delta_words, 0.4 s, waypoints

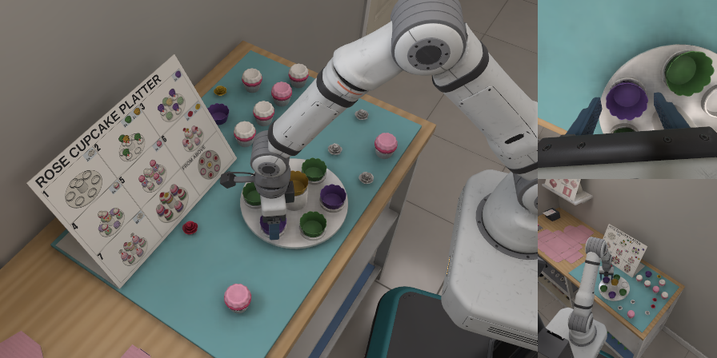R -4 1034 668, 1 100 1, -9 0 100, 73. Camera 1096, -1 80 60, 100 1 0

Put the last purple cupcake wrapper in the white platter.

R left 49 up 57 away 138 cw 3
